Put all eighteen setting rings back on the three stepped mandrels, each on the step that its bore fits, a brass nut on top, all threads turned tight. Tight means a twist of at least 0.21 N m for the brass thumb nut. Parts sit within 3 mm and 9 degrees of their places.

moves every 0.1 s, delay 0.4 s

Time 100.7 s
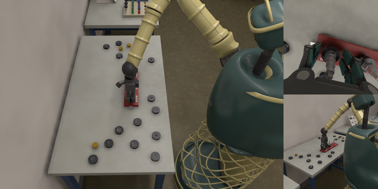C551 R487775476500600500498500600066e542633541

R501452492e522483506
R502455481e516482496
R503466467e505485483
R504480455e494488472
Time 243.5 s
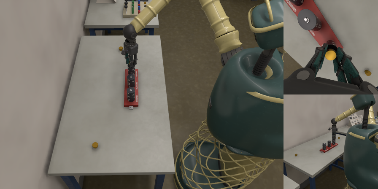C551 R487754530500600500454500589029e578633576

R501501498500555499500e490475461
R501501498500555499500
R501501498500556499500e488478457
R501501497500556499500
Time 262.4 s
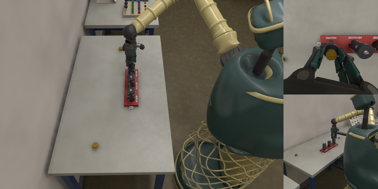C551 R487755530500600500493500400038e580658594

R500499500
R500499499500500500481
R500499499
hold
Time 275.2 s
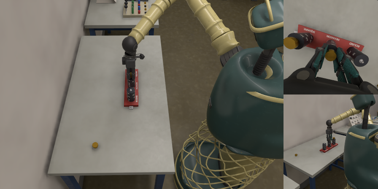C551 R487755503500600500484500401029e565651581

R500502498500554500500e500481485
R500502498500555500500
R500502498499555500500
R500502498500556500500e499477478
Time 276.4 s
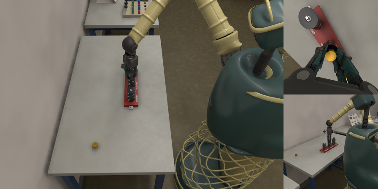C551 R487755503500600500449500586029e565623555

R501501496500556500500
R501501496500556499500
R501500495500556499500
R502499495500556499500e497487452
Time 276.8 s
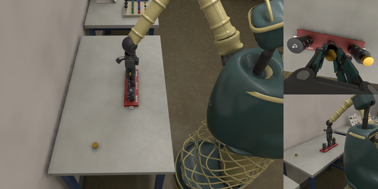C551 R487755503500600500530500596029e564612537

R502498495500556499500e497490453
R502498495500556499500e497491452
R502497495500556499500e497493451
R501496495500542499500e498496462
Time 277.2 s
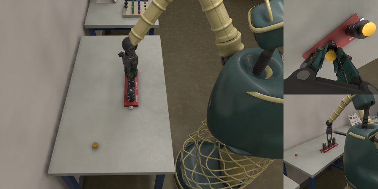C551 R487755504500600500591500542029e562605517

R501496495501520499500e500498481
R502496495500505500500e501498494
Re502498499
hold
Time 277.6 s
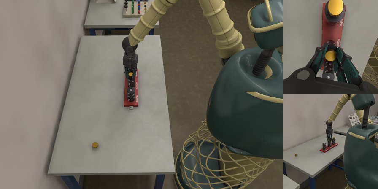C551 R487754504500600500595500469029e561603499

R501496495500500500510
R501497495500500500509
hold
hold
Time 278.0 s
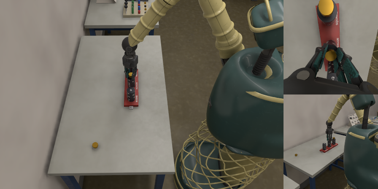C551 R487754504500600501593500464029e561603497

hold
R501500500499485500500
R501499499500463500500e503502535
R500499500500449500500
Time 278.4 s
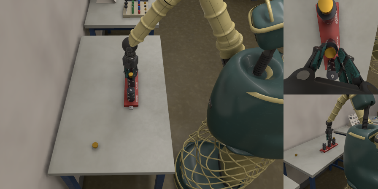C551 R487754502500600501593501464038e561602496

R499500502500445500500
R499500501500444500500
R500499499500444500500e505513551
R500499500499445500500
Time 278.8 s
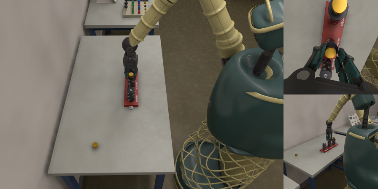C551 R487754502500600500600500510038e562603508

R500500501499445500500
R500500501500445500500e502520546
R500500499500445500500
R500499500500445501500e502524544
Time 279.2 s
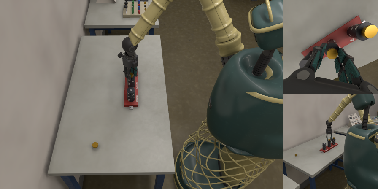C551 R487754502500600500559500581038e564609529

R500500501500445501500
R500500500500445500500e501527539
R500500499500445500500
R500500500500445500500e501528532
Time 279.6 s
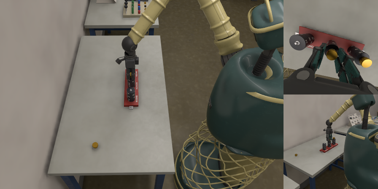C551 R487754503500600500480500598038e565618549

R501500500500445500500
R500500500500445500500e500526526
R500500500500444500500
R500500500500445500500e500524521
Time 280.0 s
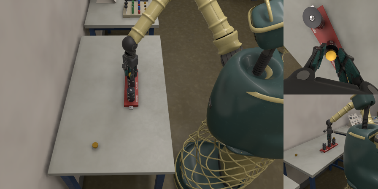C551 R487754503500600500414500551038e565630564

R500500500500446501500
R500500500500447501500e500522517
R501500500500447500500
R501500500500447500500e499519513
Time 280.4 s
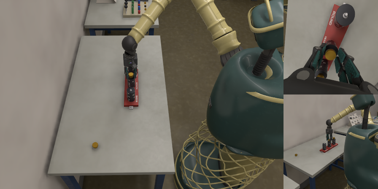C551 R487754503500600500404500471038e565640574

R500500500500447500500
R500500500500447500500e499518511
R500500500500447500500
R500500500500454500500e500515508
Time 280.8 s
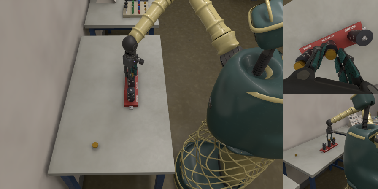C551 R487754503500600500454500411038e565649580

R500500499500474501500
R500500499500492500500
R500499499500499500500
hold
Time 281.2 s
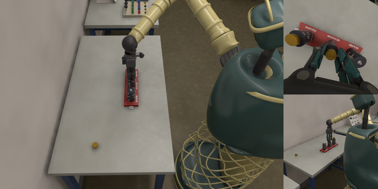C551 R487754503500600500528500404038e565655584

R501500500500500500481
hold
hold
hold
